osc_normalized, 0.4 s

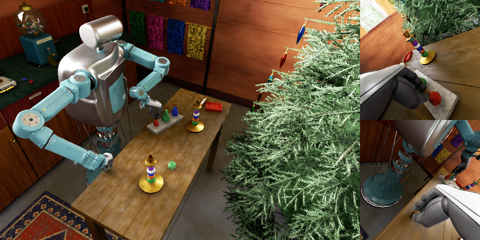R 230 -413 25, 0 0 -100, 8 100 0, 2, tips 15 37 124, 24 52 126, 7 56 125. L 376 -12 107, 0 1 -100, -78 -63 -1, 4, tips 18 -36 123, 23 -61 125, 6 -49 120. Base. Camera 704 -1074 1010, -12 76 -64, 98 21 6

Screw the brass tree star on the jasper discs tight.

[0.000, 0.000, 0.000, 0.000, 0.000, 0.000, 1.00, 0.000, 0.000, 0.000, 0.000, 0.000, 0.000, 0.000, 0.000, 0.000, 0.012, 0.005, 0.001, 0.001, 0.003, -0.527, 1.00, 0.000, 0.000, 0.000, -0.001, 0.006, 0.000, 0.001, 0.008, 0.002, 0.000, 0.000, 0.000]
